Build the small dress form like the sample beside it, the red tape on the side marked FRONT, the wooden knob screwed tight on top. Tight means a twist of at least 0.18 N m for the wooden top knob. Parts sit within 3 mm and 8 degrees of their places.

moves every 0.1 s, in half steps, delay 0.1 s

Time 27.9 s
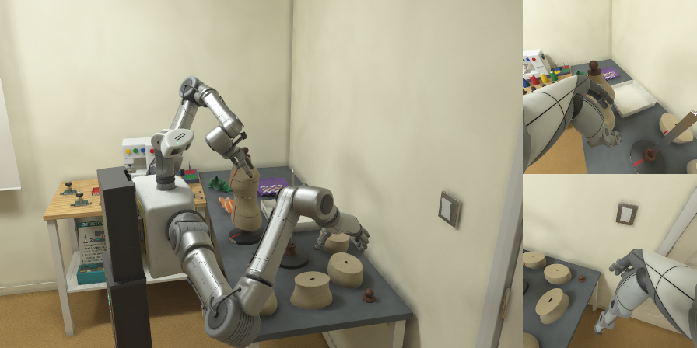C520 R554656533492590543598500519104t509490633i525612635m507613635r489613631e482674471 L487650676554584505510500400059t512487634i525411636m507412635r489457571e430581716

L440434574502518498500e372544587
L440444582500518498500e374566587
L442454589500518498500e374582583
L442466595500516500500e378598575
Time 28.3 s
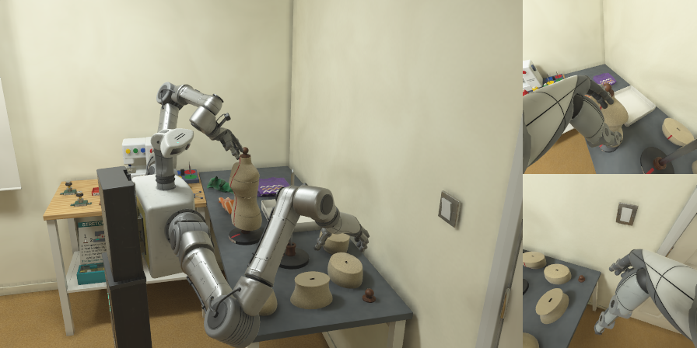C520 R554656533492590543598500519104t509490633i525612635m507613635r489613631e482674471 L475637692555584498497500400059t512487634i525411636m507412635r489457571e403589735

L444478599502516500500e384610563
L449488603502516498500e387622551
L451498605500516498500
L453508607500516500500
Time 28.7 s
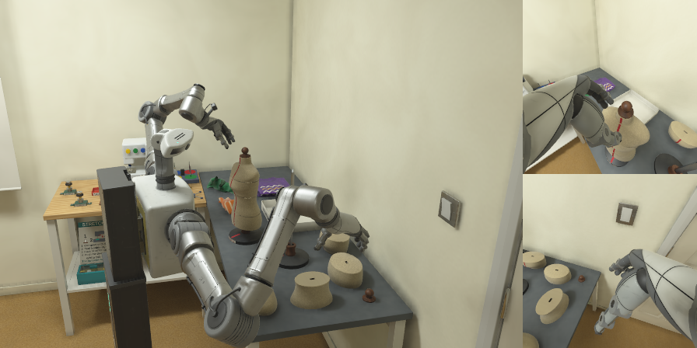C520 R554656533492590543598500519104t509490633i525612635m507613635r489613631e482674471 L464633712555583491484500401059t512487634i525411636m507412635r489457571e377612749

L457516607500516500500
L461522605502514498500
L463528605502512498500e428606488
L465534605502512498500e442600483
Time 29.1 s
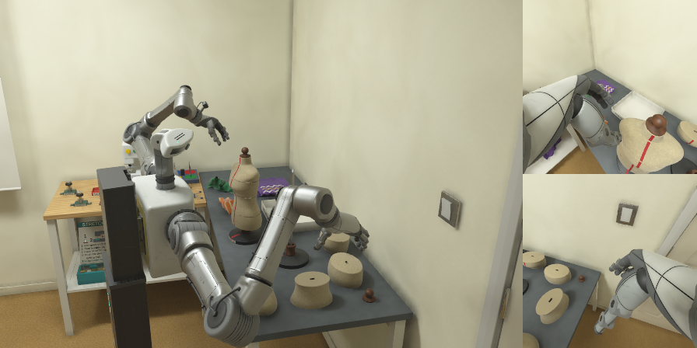C520 R554656533492590543598500519104t509490633i525612635m507613635r489613631e482674471 L456637734554583485473499404059t512487634i525411636m507412635r489457571e358637751

L469538601500512500500e452586481
L470540597500512500500e459572479
L476534583500510500500
L482524562502506498500
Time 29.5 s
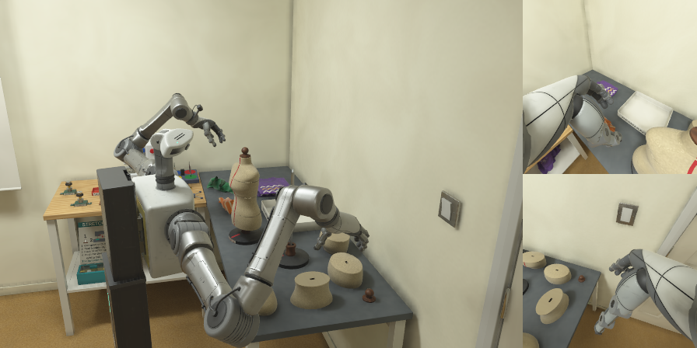C520 R554656533492590543598500519104t509490633i525612635m507613635r489613631e482674471 L450645754552583479464499407059t512487634i525411636m507412635r489457571e347656747

L487514536
L494506514502500500500
L498500502500500500500
hold
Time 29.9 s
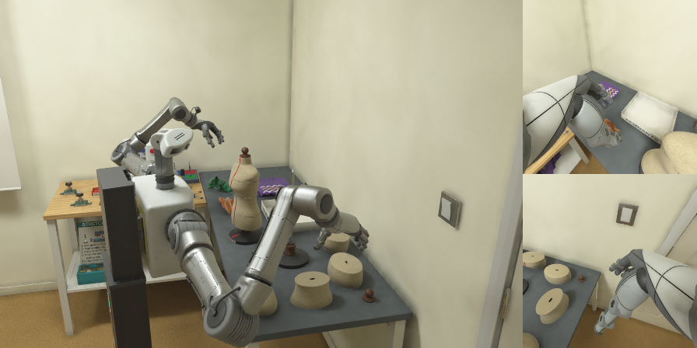C520 R553656533492590543598500519104t509490633i525612635m507613635r489613631e482674471 L448648761552583479462500407059t512487634i525411636m507412635r489457571e344660744

hold
B500501503
B501503512
B503507526
B504511540
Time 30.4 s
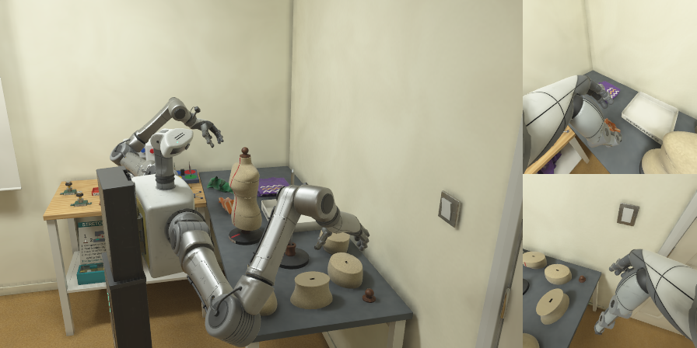C520 R554656535492590543598500520104t509490633i525612635m507613635r489613631e484674472 L446647762552583479464500407059t512487634i525411636m507412635r489457571e342660744

B504515553
B505517563
B506520571
B506521576
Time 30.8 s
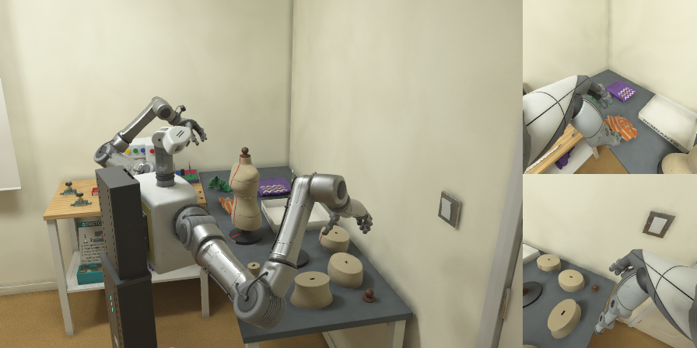C520 R562656563485590541594500534104t509490633i525612635m507613635r489613631e501674491 L423647772555583487477500403059t512487634i525411636m507412635r489457571e322660740

B506522579
B506521578
B506520575
B505519569
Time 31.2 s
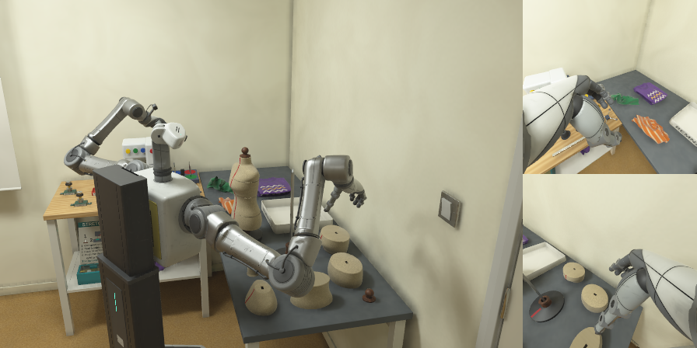C520 R566656608477590537584500554104t509490633i525612635m507613635r489613631e523674523 L384647781557582499499500400059t512487634i525411636m507412635r489457571e294660727

B505517561
B504514550
B503510538
B502506524
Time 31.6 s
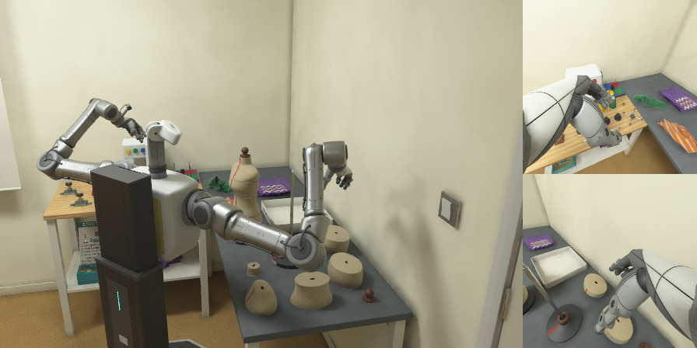C520 R562655644471590532574500568104t509490633i525612635m507613635r489613631e535674553 L352648782556582509517499401059t512487634i525411636m507412635r489457571e273661712

hold
hold
hold
hold
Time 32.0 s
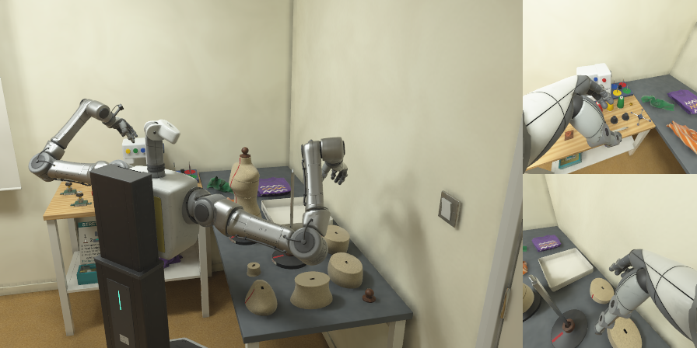C520 R561656652469590531571500571104t509490633i525612635m507613635r489613631e537674560 L345647781555582512521500402059t512487634i525411636m507412635r489457571e269660708

hold
hold
Rt500498500i500503499m500501500
Rt499491496i500512494m500507496r500503499
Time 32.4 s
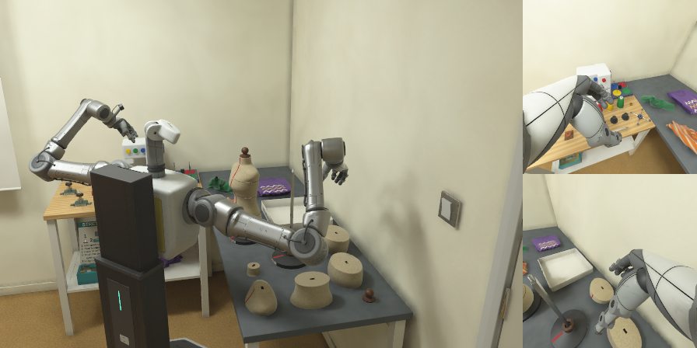C520 R561656652469590531571500571104t509490633i525612635m507613635r489613631e537674560 L345647781555583512521500402059t512487634i525411636m507412635r489457571e269660708

Rt498481491i500524486m500513492r500512493
Rt498476485i500524482m500520485r500522485
Rt498481487i500520482m500520484r500523483
Rt499489491i500509487r500518484
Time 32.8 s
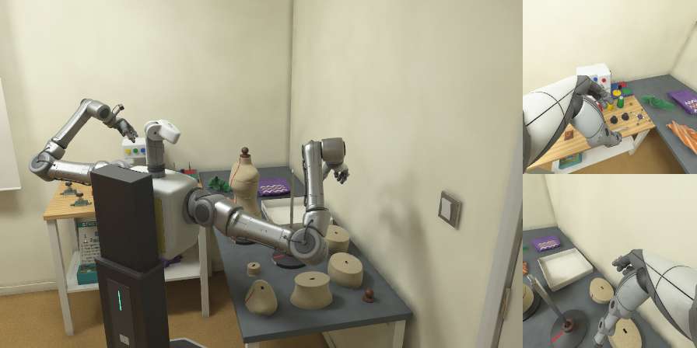C520 R561656652469590531571500571104t507472624i525633625m507626627r489625624e537674560 L345647781555583512521500402059t512487634i525411636m507412635r489457571e269660708

Rt500496495m500510491
Rt500498498
Ri500500501m500501499r500499501
R504508502496502496500t500502501i500496504m500494506r500495505
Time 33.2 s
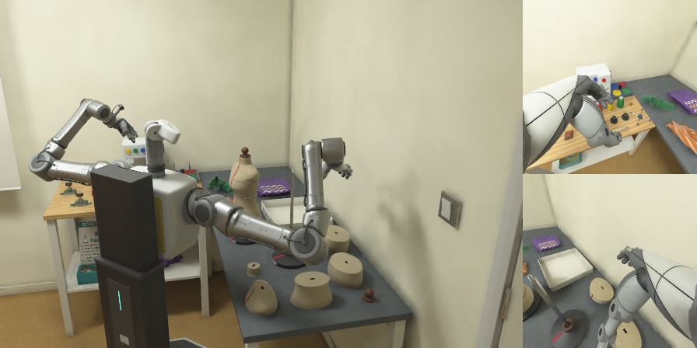C520 R561656652469590531571500571104t506461615i525642612m507642613r489643609e537674560 L345647781555583512521500402059t512487634i525411636m507412635r489457571e269660708

R514522510490506492500t501506504i500492507m500490509r500492508
R524538517482510486500t501507506i500494505m500495505r500495505
R533550521478514483500i500495504m500495504r500494505
R536558519474516481500t500504505i500496504
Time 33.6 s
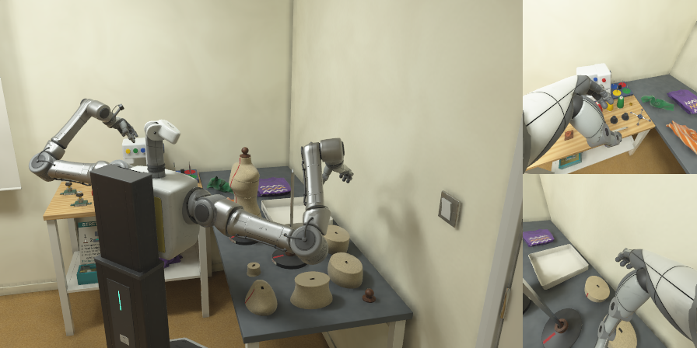C520 R564660653475593526573501568104t506466618i525635618m507634620r489636616e537672560 L345647781555583512521500402059t512487634i525411636m507412635r489457571e269660708

R536560511471518479500t500503501i500498502
R534562505471518479500t499509504i500495503m500496502
R530564501472518481500t500500501i501500500m500501500
R526566497470518483500t499503502i500498501m500499500
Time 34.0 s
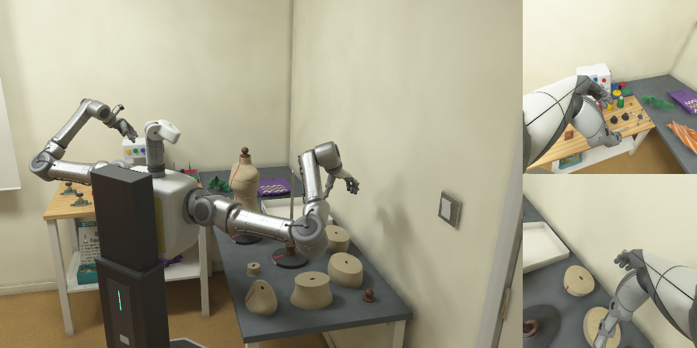C520 R572673656490599508581503558104t507471623i525631622m507631622r489632618e537664560 L345647781555583512521500402059t512487634i525411636m507412635r489457571e269660708

R524566493470518485500t499496499i500501500m500501500
R522568487470518485500
R518570484470516487500
R513570480470516487500
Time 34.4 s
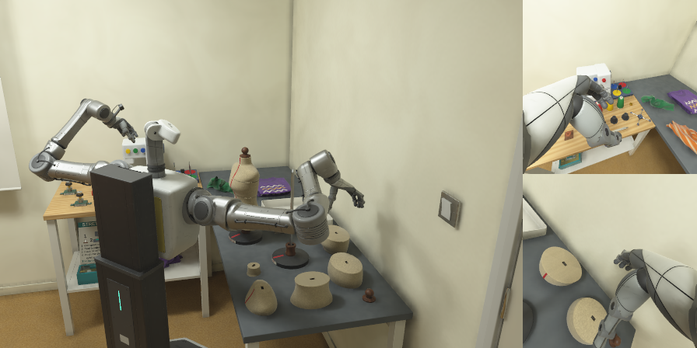C520 R578687654501599487589506546104t506471624i525631622m507631623r489632618e538654563 L345647781555583512521500402059t512487634i525411636m507412635r489457571e269660708

R511572478468518489500
R509572474468518489500
R507572468468518489500
R501572464470518491500e496406590
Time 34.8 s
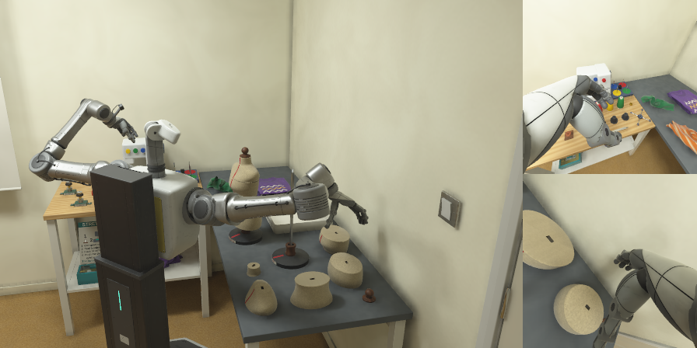C520 R581702649505593464594507533104t506470624i525631622m507631623r489632618e538637571 L345647781555583512521500402059t512487634i525411636m507412635r489457571e269660708

R499570464472518493500e501430600
R499560468476514495500
R499544474482510496500
R498526484490506498500
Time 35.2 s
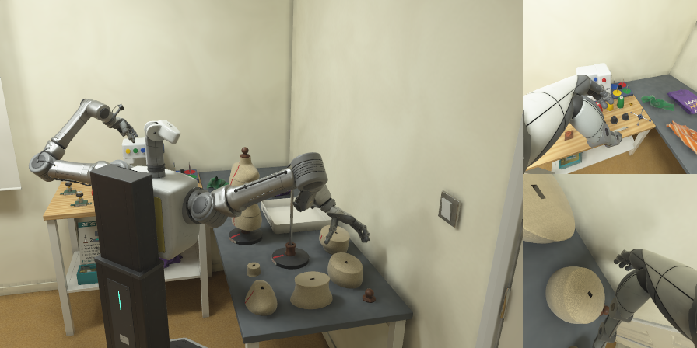C520 R582716641505583445598507520104t506470624i525631622m507631623r489632618e538622590 L345647781555583512521500402059t512487634i525411636m507412635r489457571e269661708

R498510492
hold
R500498498500500500500
hold
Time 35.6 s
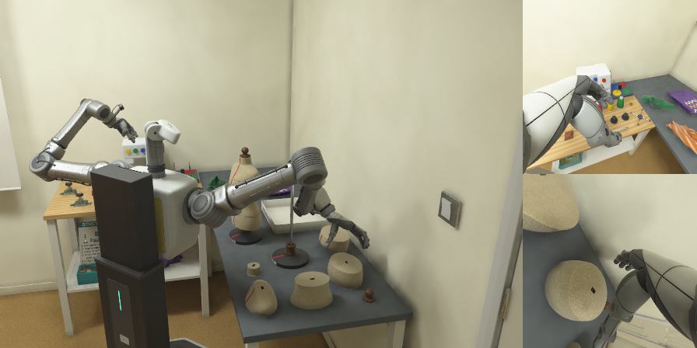C520 R581720639504580441598508517104t506470624i525631622m507631623r489632618e538621595 L345647781555583512521500402059t512487634i525411636m507412635r489457571e269661708

hold
R500512496
R500536494
R500556492500502500500
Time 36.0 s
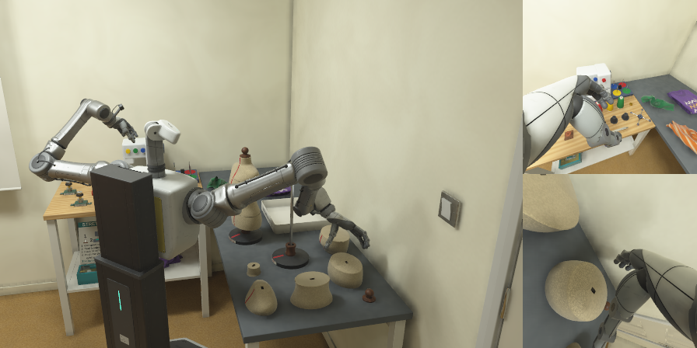C520 R581720639504580441598508517104t506470624i525631622m507631623r489632618e538621596 L345647781555582512521500402059t512487634i525411636m507412635r489457571e269661708

R500566494
R500560496
R500546498
R500526498
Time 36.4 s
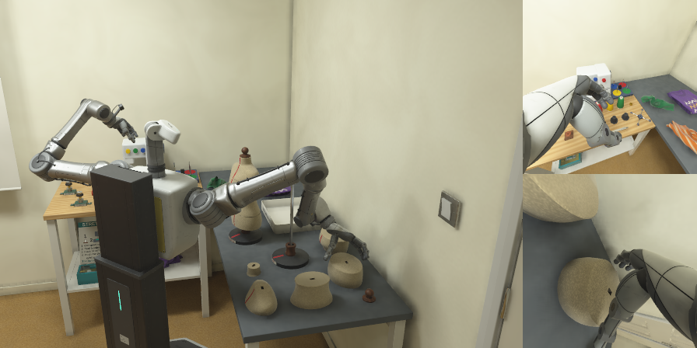C520 R582733638503580440598508516104t506470624i525631622m507631623r489632618e540623605 L345647781555583512521500402059t512487634i525411636m507412635r489457571e269661708

R498510498
hold
hold
hold
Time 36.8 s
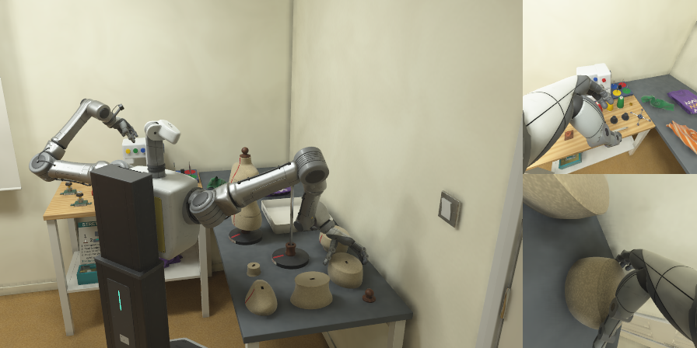C520 R581737638503580440598508516104t506470624i525631622m507631623r489632618e541624608 L345647781555582512521500402059t512487634i525411636m507412635r489457571e269661708

hold
hold
R504500498
hold
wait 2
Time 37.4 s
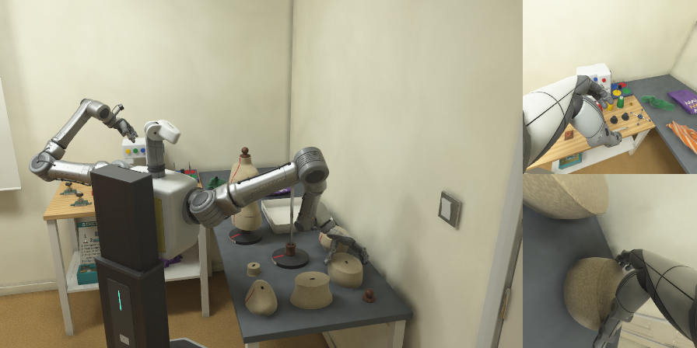C520 R582737638503580440598508516104t506470624i525631622m507631623r489632618e541624608 L345647781555582512521500402059t512487634i525411636m507412635r489457571e269661708

Rt500502502i500498502m500498502r500498502
Rt501506503i500495504m500495504r500495504
Ri500495504m500495504r500495504
Ri500494504m500494504r500495504
Rt500501500i500495504m500495504r500495504
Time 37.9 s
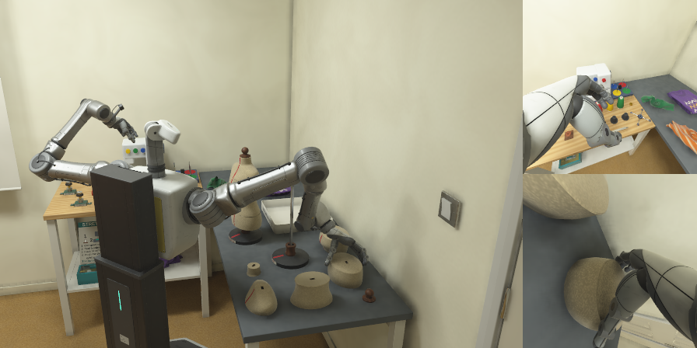C520 R582737638503580440598508516104t507474626i525627626m507627626r489628622e541624608 L345647781555583512521500402059t512487634i525411636m507412635r489457571e269661708

Ri500495504m500495504r500495504
Rt500500499i500494503m500495503r500494504
Rt500503500i500493504m500494503r500494503
Rt501504501i500494503m500494503r500493503
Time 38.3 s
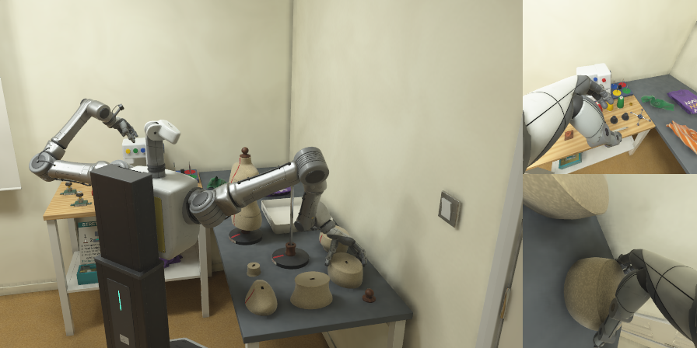C520 R582737638503580440598508516104t507476626i525621630m507621631r489622627e541624608 L345647781555583512521500402059t512487634i525411636m507412635r489457571e269661708

Rt501505502i500495503m500495503r500494503
Rt501505502i500499500m500495502
Rt500501500m500495501r500496501
Rt500505502i500496502m500498500r500495501
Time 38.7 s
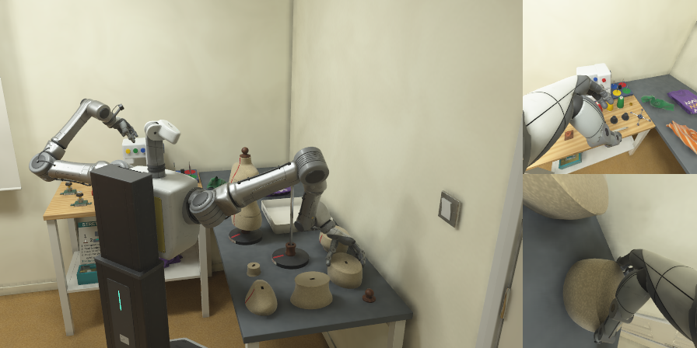C520 R582737638503580440598508516104t508480628i525616633m506615635r489614631e541624608 L345647781555582512521500402059t512487634i525411636m507412635r489457571e269661708

Rt500513503i500491503m500495500
Rt500521505i500487504m500493501r500496501
Rt500522505i499483505m500493501
Rt500523505i499485504
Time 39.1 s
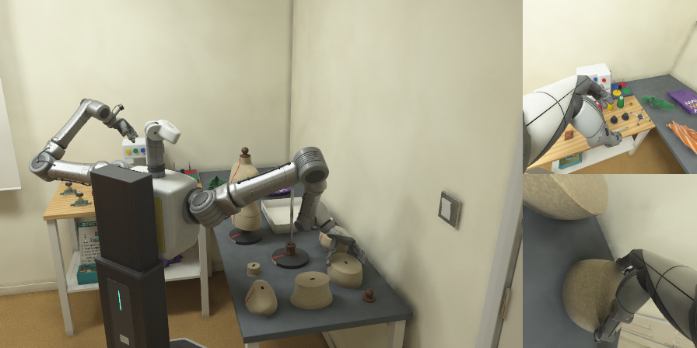C520 R582736638503580440598508516104t508481628i525617633m506614634r489611631e541624608 L345647781555582512521500402059t512487634i525411636m507412635r489457571e269661708

Rt500523505
Rt500523505
Rt500523504
Rt500523504r500498500
R500494498t500522504
R500470498500498500500t500522504i498485504
R504438502500494500500t500522504r500497501
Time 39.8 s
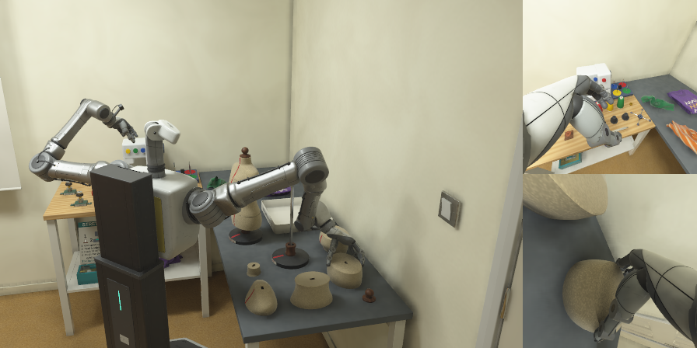C520 R582736638503580441598508516104t508481629i526617633m506613635r489611631e541624607 L345647781555582512521499402059t512487634i525411636m507412635r489457571e269661708

R510408508500488498500t500522504
R514390514500480498500t500522504
R518384520498474500500t500522504r500498500
R519386522498470500500t500522504e490520416
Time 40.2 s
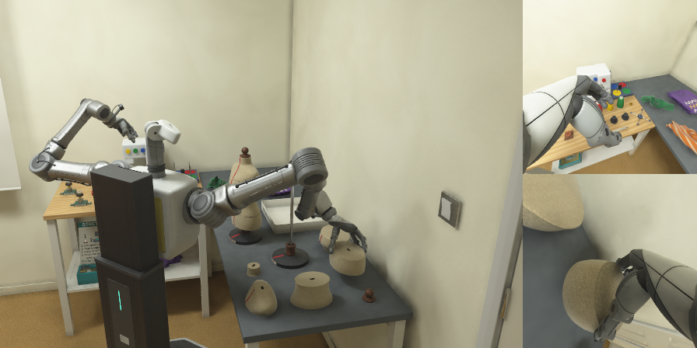C520 R584720640509581442597507524104t508481629i526617633m506613635r489611632e538621594 L345647781555582512521499402059t512487634i525411636m507412635r489457571e269661708

R519386522498468500500t500522504e496540418
R516386520500468500500t500521504i498484504r500497501e502558426
R512384520500466500500t500521504e507568442
R508384518498464498500t500521504
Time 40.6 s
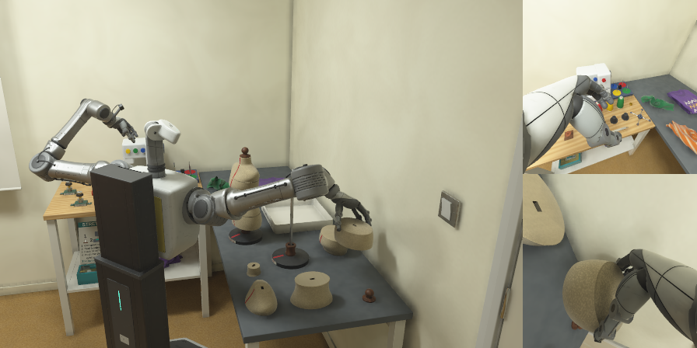C520 R589696645521581445589508545104t508481629i526617633m506613635r489611631e537630576 L345647781555582511521499402059t512487634i525411636m507412635r489457571e269660708

R504382518498462498500t500521504r500498500
R500384516498462500500t500521504
R494388514500462500500t500521504i497484504m501494501
R488392514500460498500t500521504r500497501
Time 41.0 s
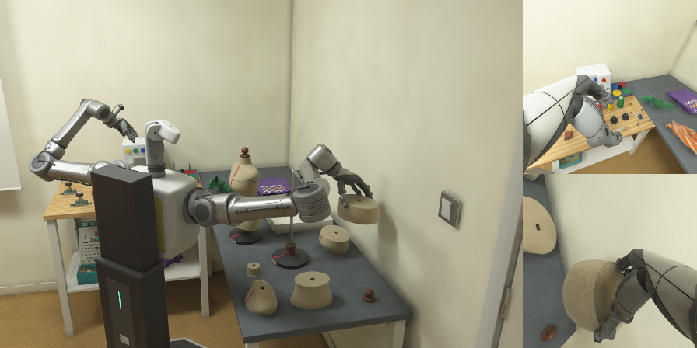C520 R590673649535581452574508567104t508481629i526617633m506613635r489611631e539642570 L345647781555583512521499402059t512487634i525411636m507412635r489457571e269660708

R484398510500460498500t500521504
R480404509498460500500t500521504
R474412507498460500500t500521504r500498500
R472420505500460500500t500521504
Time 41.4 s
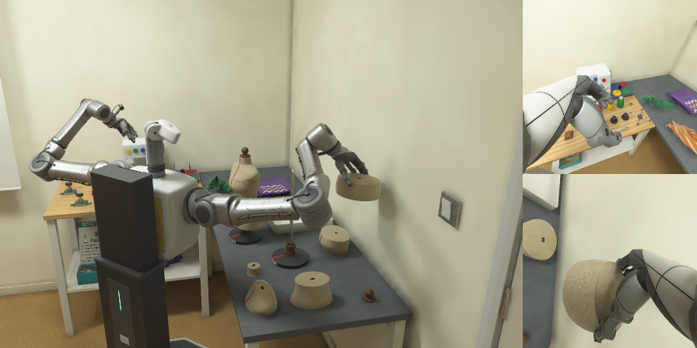C520 R588652652547581464551508586104t508481629i525617633m507613635r489610632e539644569 L345647781555583512521500402059t512487634i525411636m507412635r489457571e269660708

R472434501500460500500t500521504
R474448499500460500500t500521504r500497501
R476458499500460500500t500521504
R476464499500462500500t500520504
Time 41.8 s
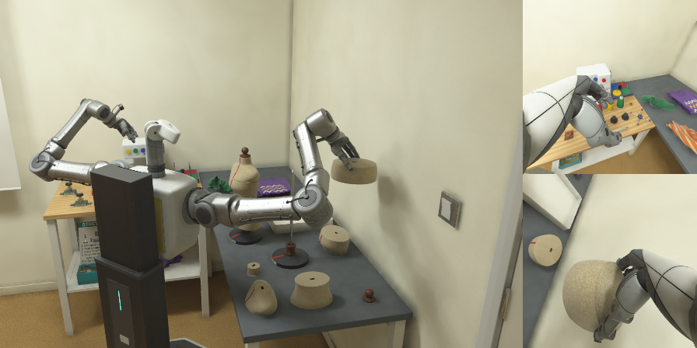C520 R583638654556580479524508597104t508481629i525617633m507613635r489611631e540644570 L345647781555582512521500402059t512487634i525411636m507412635r489457571e269660708

R476468499500462500500t500520504r501498500
R474470497500460500500t500520504m500494500e500504498
R472472499500460502500t500520504
R472474499500460500500t500520504
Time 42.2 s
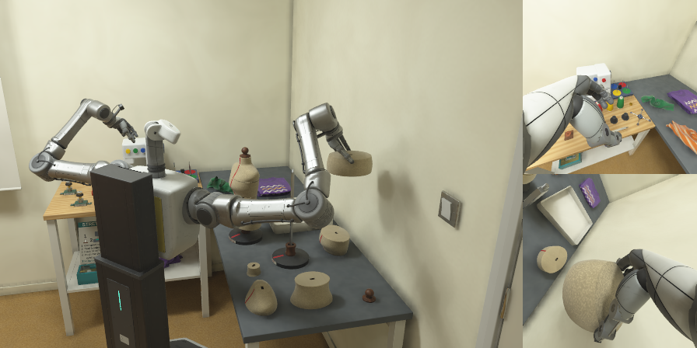C520 R578632655560580496496508600104t508481629i525617633m507613635r489611631e540647570 L345647781555583512521500402059t512487634i525411636m507412635r489457571e269660708

R472476499502462500500t500520504r500497501
R470480501500460500500t500520504
R468480501500460502500t500520504
R468482501500460502500t500520504r500498500
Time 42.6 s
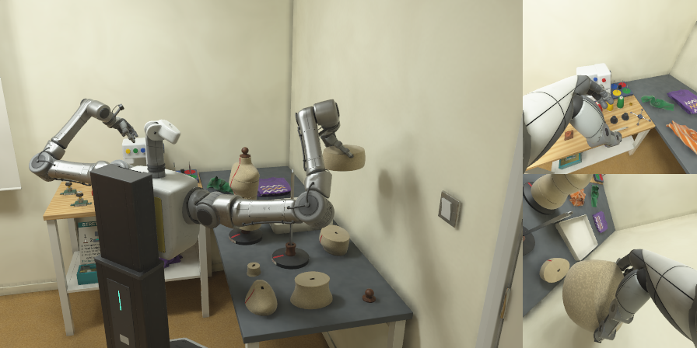C520 R573627656558580513468508594104t508481629i525617633m507613635r489610632e541647570 L345647781555583512521500402059t512487634i525411636m507412635r489457571e269660708

R466486501500462500500t500520504
R466488501500460500500t500520504i497483504
R464490503500460500500t500520504
R464492505500460500500t500520504r500497501
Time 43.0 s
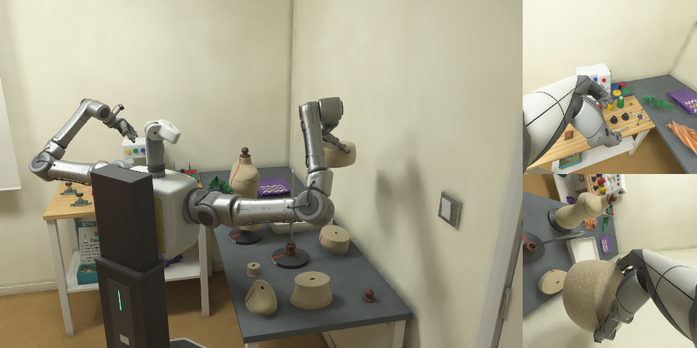C520 R566624657552580529442508581104t508481629i525617633m507613635r489610631e541646571 L345647781555583512521500402059t512487634i525411636m507412635r489457571e269660708

R462494505500460500500t500520504
R460496503500460502500t500520504i498483504
R460498505500460502500t500520504r501498500
R460500505500460500500t500519504
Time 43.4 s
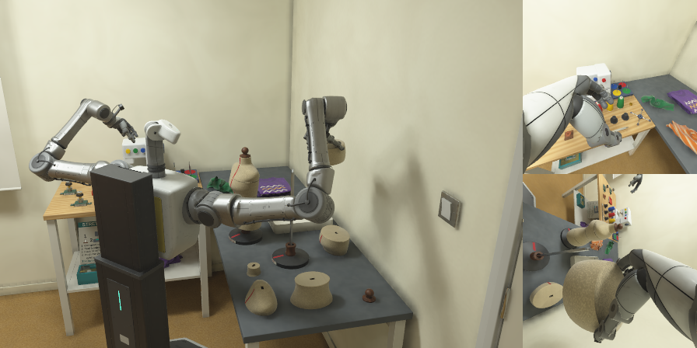C520 R558624659541580543421508561104t508481629i525617633m507613635r489610632e541644572 L345647781555583512521500402059t512487634i525411636m507412635r489457571e269660708

R458504507500460500500t500519504e492478498
R456506507500462500500t500519504
R456508507500462500500t500519504r500497501
R454508509500460500500t500519504
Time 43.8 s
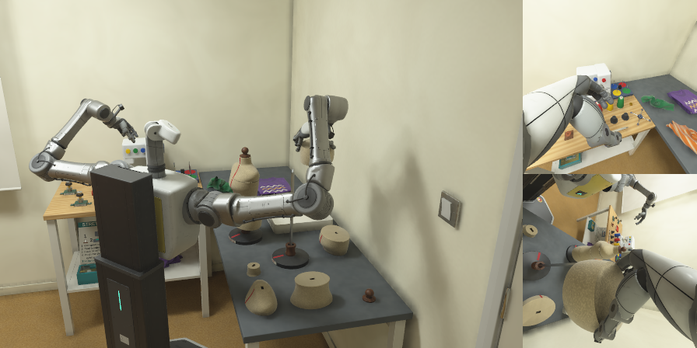C520 R549625661527580553407508536104t508481629i525616633m507613635r489610631e540641572 L345647781555583512521500402059t512487634i525411636m507412635r489457571e269661708

R454512509500460502500t500519504
R452514509500460502500t500519504r500498500
R452516509500460500500t500519504r500499500
R454516509500464500500t500519504
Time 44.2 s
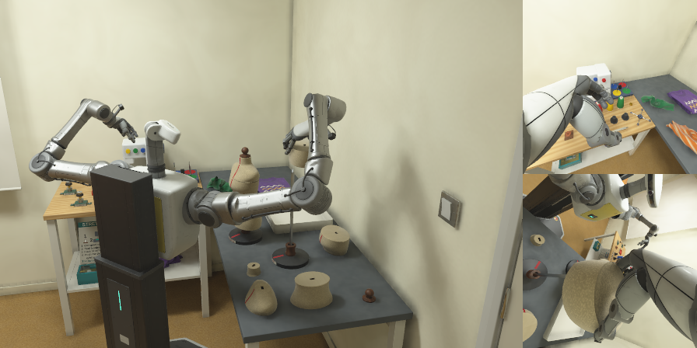C520 R539627664511580558401508508104t508481629i525616634m507612635r489610632e538635572 L345647781555583512521500402059t512487634i525411636m507412635r489457571e269660708

R464512507500472500500t500519504r500498500
R474508505500480500500t500519504e490474506
R486502502t500519504
Rt500518503r500497501
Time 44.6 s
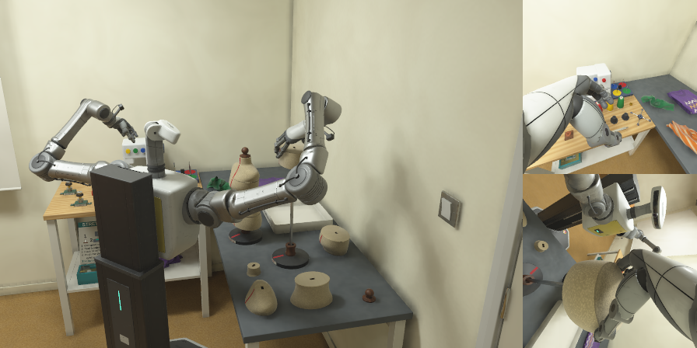C520 R531630666499581559401508487104t508481629i525616634m507612635r489610631e534627572 L345647781555583512521500402059t512487634i525411636m507412635r489457571e269660708

Rt500518503
Rt500518503
Rt500518503r500498500
Rt500518503
R498498496t500518503
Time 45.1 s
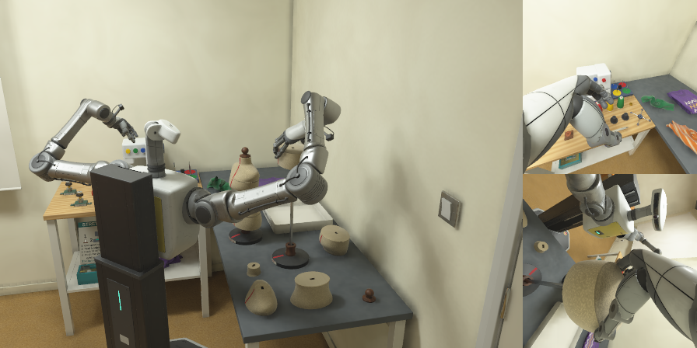C520 R530630666498581559401508486104t508481629i525616634m507613635r489610631e534627572 L345647781555583512521500402059t512487634i525411636m507412635r489457571e269660708

Rt500518503
Rt500518503r501497501
Rt500518503
Rt500518504m500494501
Rt500518504r500498500
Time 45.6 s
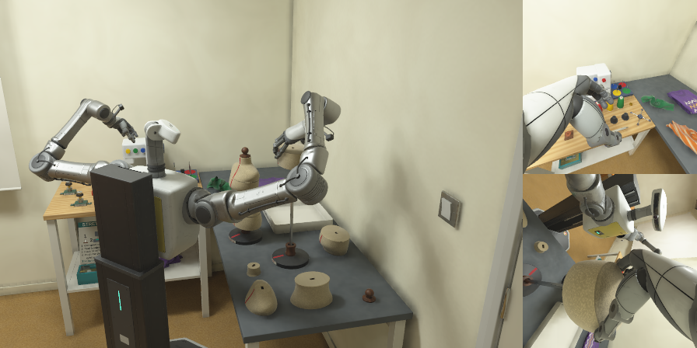C520 R530630666498581559401508486104t508481629i525616634m507613635r489610632e534627572 L345647781555583512521500402059t512487634i525411636m507412635r489457571e269660708

R500500496t500518504i497484504
R502504492502498500500t500518504m500495501
R502506490t500518504
R502508492t500518504
R500508496t500518504r500497501
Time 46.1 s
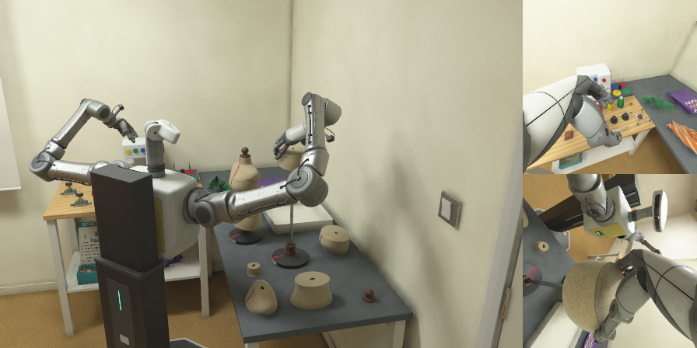C520 R530631665497580560401508485104t508481629i525615634m506612635r489610631e535629572 L345647781555583512521500402059t512487634i525411636m507412635r489457571e269660708

R498510498t500518503
R498510498t500518503
R500510498t500518503r500499500
R500508498t500517503
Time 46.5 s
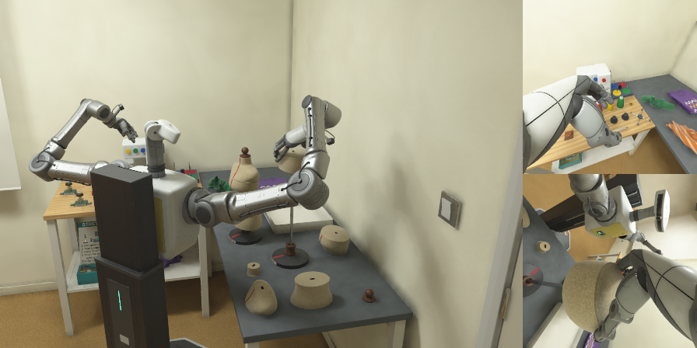C520 R531634665497580560401508485104t508481629i524615634m506612635r489610632e536631571 L345647781555583512521500402059t512487634i525411636m507412635r489457571e269660708

R498508498t500517503i498484504
R498508496t500518504r500498500
R498510496t500518504
R498508498t500518504
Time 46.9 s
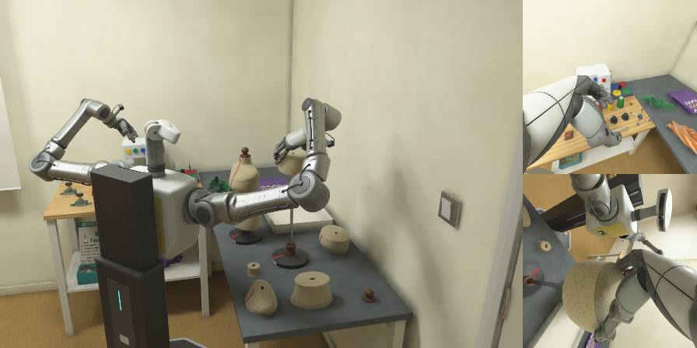C520 R531636665497580560401508485104t508481629i525615634m506612635r489610631e536633571 L345647781555583512521500402059t512487634i525411636m507412635r489457571e269660708

R498508498t500518504r500497501
R500510498t500518503m501495500
R500510496t500517503
R498510496t500517503r500498500
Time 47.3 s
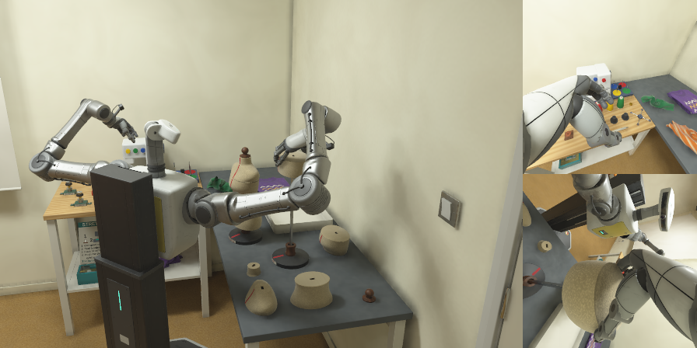C520 R531638665497580560401508485104t508481629i525615634m507612635r489609632e537635570 L345647781555583512521500402059t512487634i525411636m507412635r489457571e269660708

R498508496t499517503
R498508498t500517504
Rt500517504
Rt500518504
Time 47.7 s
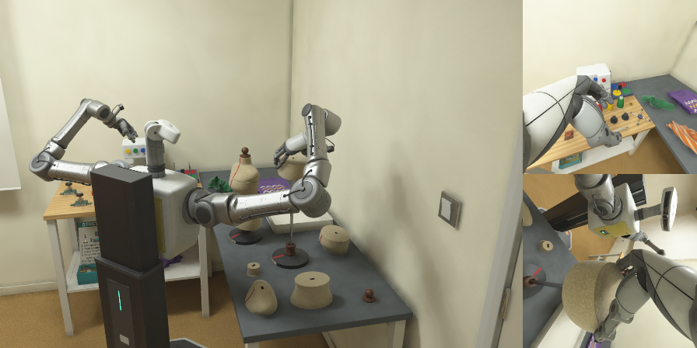C520 R531641665497580560401508485104t508480629i525615634m507612635r489609631e537637570 L345647781555583512521500402059t512487634i525411636m507412635r489457571e269660708

Rt500517503
Rt500517503r500497501
R500502498t500517503
R500524498t500517504m500495501
R498554498502498500500t500517504r500498500
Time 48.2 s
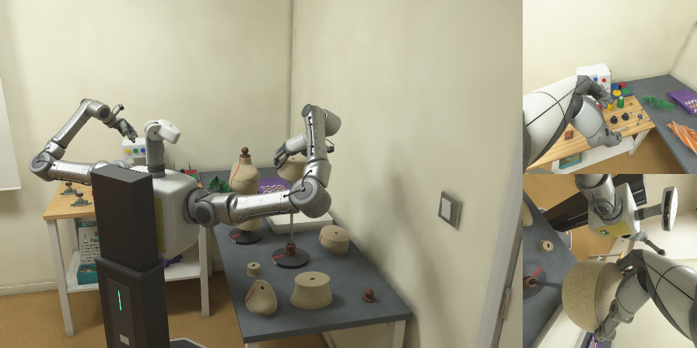C520 R531641665497580560401508485104t508481629i525615634m507612635r489609632e537637570 L345647781555583512521500402059t512487634i525411636m507412635r489457571e269660708

R500586498t500517503
R502606498t500517503
R500614500t500517503
R500616500500500498500t500517503r500497501e499580478
